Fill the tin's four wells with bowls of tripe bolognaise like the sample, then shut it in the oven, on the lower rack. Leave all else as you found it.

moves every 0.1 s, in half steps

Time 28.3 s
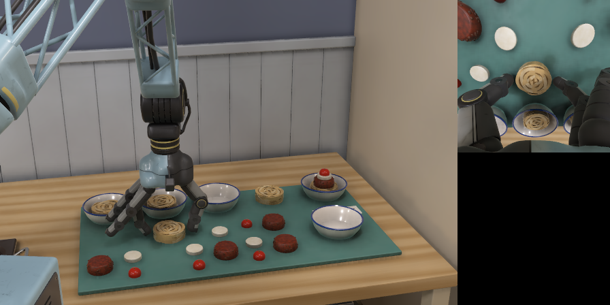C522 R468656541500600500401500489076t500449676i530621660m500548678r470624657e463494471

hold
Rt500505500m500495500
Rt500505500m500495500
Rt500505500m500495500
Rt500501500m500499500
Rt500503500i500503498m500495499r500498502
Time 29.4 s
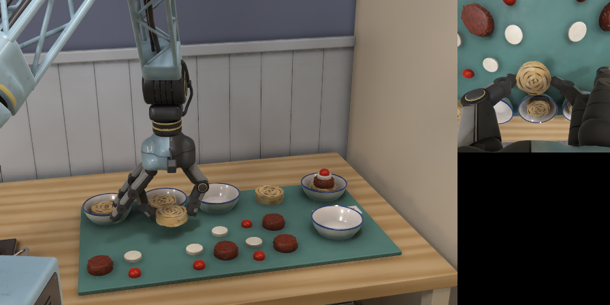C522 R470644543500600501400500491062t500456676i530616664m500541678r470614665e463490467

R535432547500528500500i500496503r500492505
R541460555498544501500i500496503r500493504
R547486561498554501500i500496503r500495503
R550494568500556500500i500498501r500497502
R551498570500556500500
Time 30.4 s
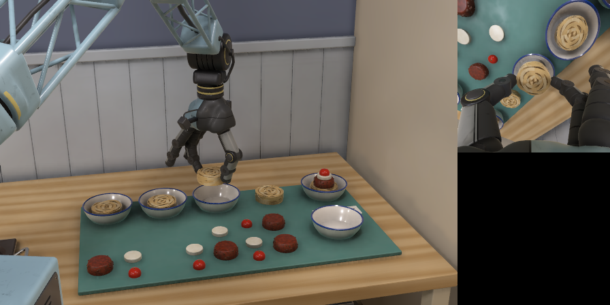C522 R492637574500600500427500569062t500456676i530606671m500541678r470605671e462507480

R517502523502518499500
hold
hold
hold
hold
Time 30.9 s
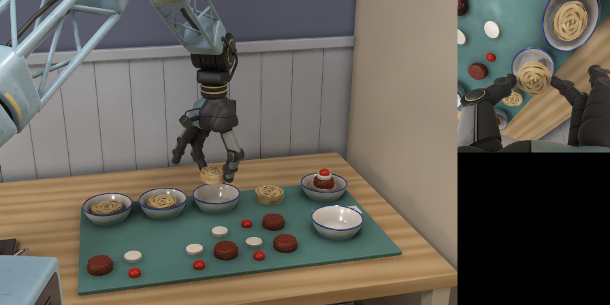C522 R493638576500600500431500572062t500456676i530606671m500541678r470605671e462510481

R502530499
R504558498
R504570498
R503552501
R500526500
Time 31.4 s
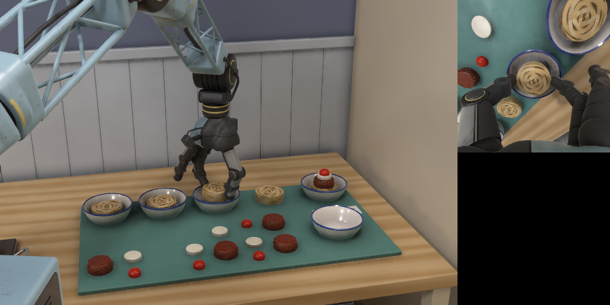C522 R494649576500600500431500572062t500456676i530606671m500541678r470605671e463517484

hold
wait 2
Rt500502500m500497500
R499498498t500501500m500499500
R499496498t500499500m500501500
R502490499
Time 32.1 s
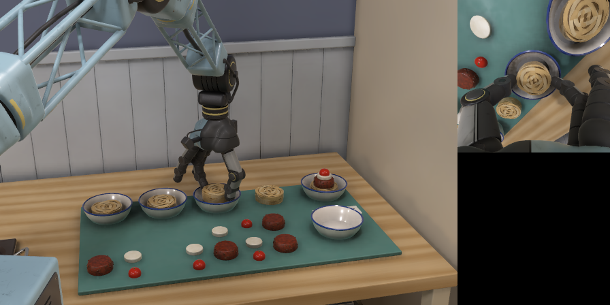C522 R494650576500600500431500572063t500456676i530606671m500542678r470605671e463517484

R505466502500502500500t500498500m500501500
R516442505500506500500t500498500m500501500
R551432514500514500500t500495500i500508495m500505500r500508495
R589444522500522500500t500494500i500513491m500507500r500513491
R617470528498526501500i500514490r500514490
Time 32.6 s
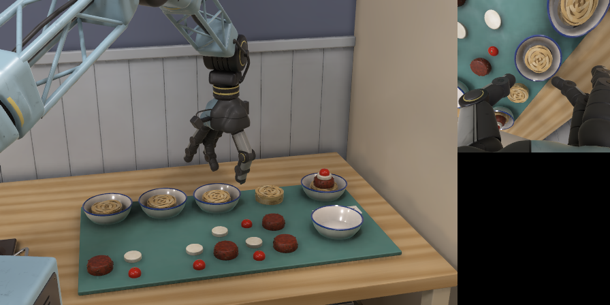C522 R503638578501600501437500578072t500451676i530613666m500547678r470612667e465516482

R620490529500526500500i500510492m500503500r500511492
R605500525500522500500i500506495r500507494
R584502521500518500500i500504497r500504497
R550502512
R518502504502504499500r500504496
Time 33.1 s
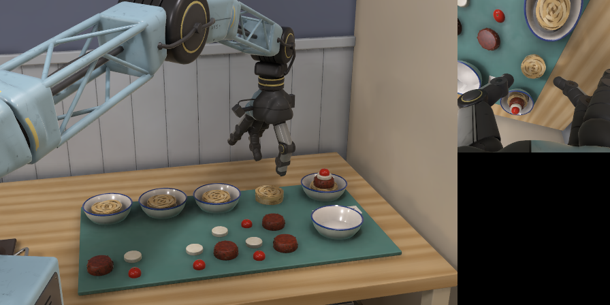C522 R526636584500600500452500588077t500449676i530624658m500549678r470622660e475538485

Ri500501499r500503497
Rr500503497
Rr500504496
hold
R500502500
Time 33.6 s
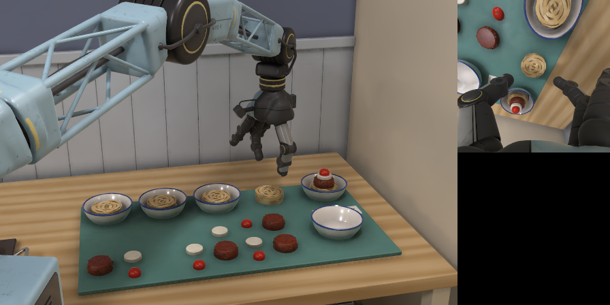C522 R526636584500600500452500588077t500449676i530623659m500549678r470622660e475537485

R500524500r500503497
R500550500
R498574501
R499578503
R499570498
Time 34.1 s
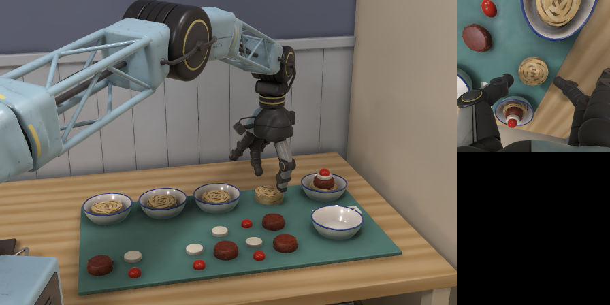C522 R526649584500600500452500588077t500449676i530623659m500549678r470621660e475545486

R500550500r500503497
R500524500
hold
Rr500503497
hold
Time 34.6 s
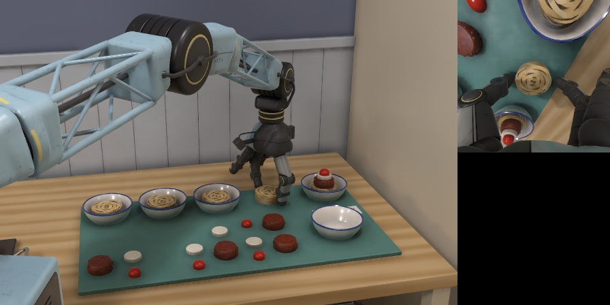C522 R526656584500600500452500588077t500449676i530623659m500549678r470620661e476549487

Rr500503497
Rt500503500m500497500r500506495
Rt500505500m500495500
Rt500505500
Rt500505500m500495500
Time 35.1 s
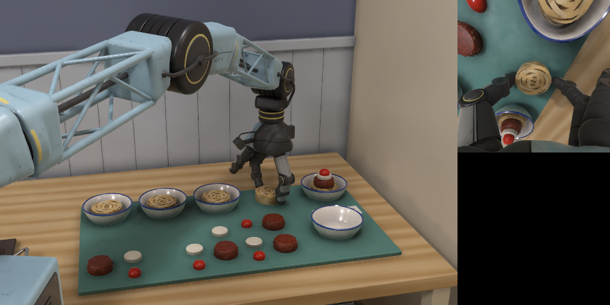C522 R526656584500600500452500588069t500453676i530623659m500545678r470624658e476549487

Rt500505500m500495500
Rt500505500m500495500r500501499
Rt500501500m500499500
Rt500503500i500501499m500495499r500499500
R502488499i500497502m500493499r500496503
R503464496t500504500i500495504r500495504
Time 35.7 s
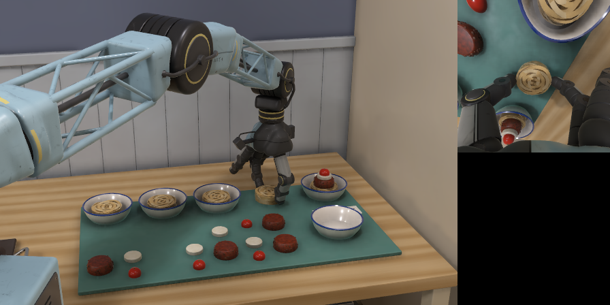C522 R526655584500600500452500588063t500455676i530621661m500542678r470619662e476549487

R508432489i500495504m500493499r500497503
R515402478t500505499i500498501r500499501
R535400459
R560424429i500501499
R582460404
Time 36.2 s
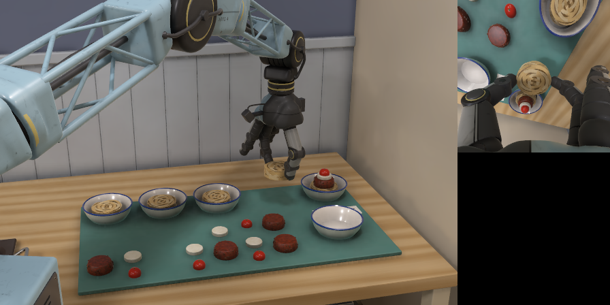C522 R533636576500600501452500588061t500456676i530610669m500541678r470615665e479529480

R592484393
R590500393
R587510396
R579516405
R566518424r500499501
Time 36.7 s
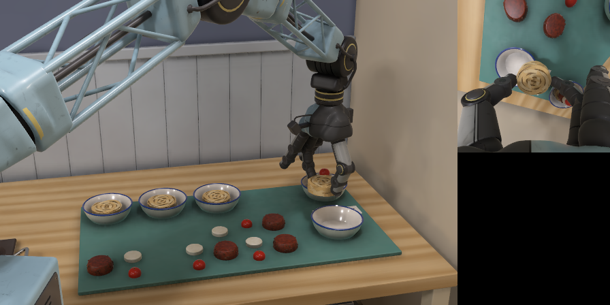C522 R555635550500600501452499588061t500456676i530609669m500541678r470615665e491518467

R542516448
R519510476
hold
hold
hold
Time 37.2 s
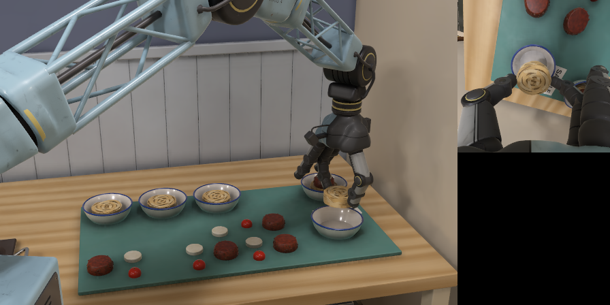C522 R561638544500600501452499588061t500456676i530609669m500541678r470614666e495518464

R498528496
R494556494
R493568495
R497552499
R500526500
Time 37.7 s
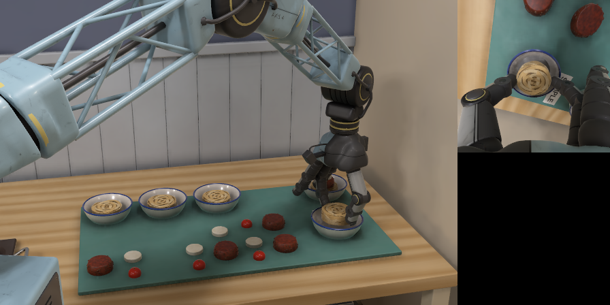C522 R560649543500600500452500588061t500456676i530609669m500541678r470614666e496523465

R500510500
hold
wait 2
Rt500503500i500503498m500495500
R500498500t500501500i500501499m500498500
R500496500t500499500i500501500m500501500
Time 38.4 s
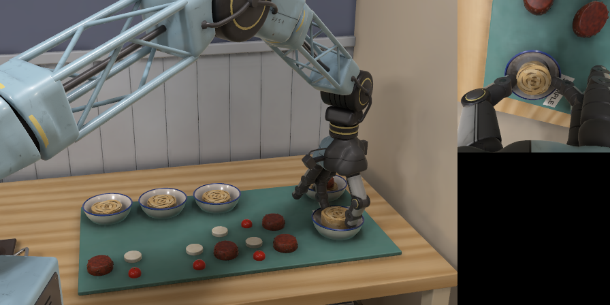C522 R560650543500600500452500588061t500457676i530610669m500541678r470614666e496524465

R498490501
R492468502500504500500t500499500i500501499m500501500
R478446505500508500500t500499500i500499501m500501500
R441450513500520500500t500497500i500503498m500503500r500503498
R401476524500532500500t500493500i500510493m500507500r500507494
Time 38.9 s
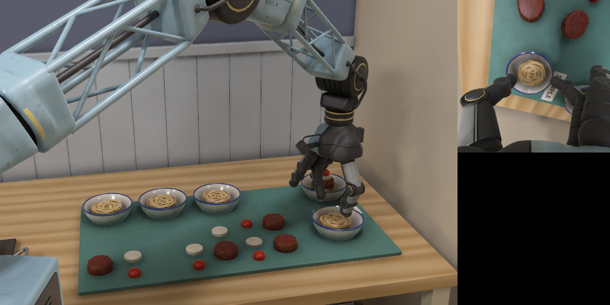C522 R558643544500600501455499589064t500455676i530609669m500543678r470614666e492516465

R376500531498540501500e421450538
R376508531498540501500i500510492e419460539
R393510526498534501500i500507494r500505496e431472533
R419510519500524500500i500505495e451482522
R456504510500514500500i500503497r500505496e473490512
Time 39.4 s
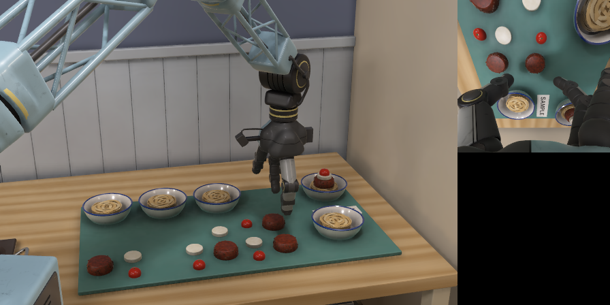C522 R528643551500600501487499599077t500449676i530622659m500549678r470619662e475507473

R483502502r500505495e491498505
Re502500499
Ri500501499r500504496
Rr500503497
R498516501t500504500m500497500r500505496
